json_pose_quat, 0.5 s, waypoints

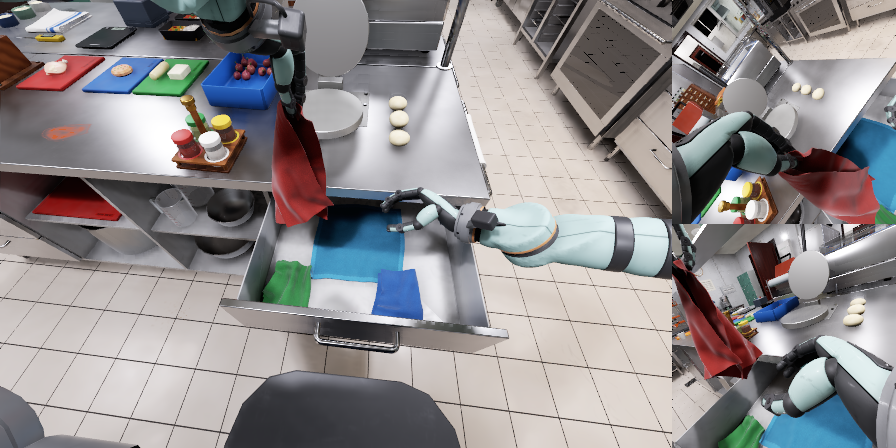R 442 -57 947, -16 89 -44, 98 18 0, 34, tips 13 16 104, 18 63 105, 4 63 105. L 485 102 1127, 0 -1 -100, -98 21 0, 0, tips 12 -35 105, 18 -45 105, 4 -43 105. Base. Head 6 46. Camera 155 7 1325, 57 7 -82, 10 -100 -2
{"right": {"position": [0.442, -0.057, 0.947], "rotation": [0.408, -0.541, -0.652, -0.340], "gripper": 0.034, "thumb": [0.013, 0.016, 0.104], "index": [0.018, 0.063, 0.105], "middle": [0.004, 0.063, 0.105]}, "left": {"position": [0.485, 0.102, 1.127], "rotation": [0.002, 0.627, -0.779, 0.003], "gripper": 0.000, "thumb": [0.012, -0.035, 0.105], "index": [0.018, -0.045, 0.105], "middle": [0.004, -0.043, 0.105]}, "base": [0.000, 0.000, 0.000], "head": [0.098, 0.799]}

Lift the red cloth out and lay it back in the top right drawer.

{"right": {"position": [0.442, -0.055, 0.946], "rotation": [0.410, -0.548, -0.642, -0.347]}, "left": {"position": [0.487, 0.103, 1.127], "rotation": [-0.002, 0.638, -0.770, 0.003], "thumb": [0.014, -0.053, 0.097], "index": [0.017, -0.034, 0.100], "middle": [0.004, -0.037, 0.102]}, "head": [0.100, 0.799]}
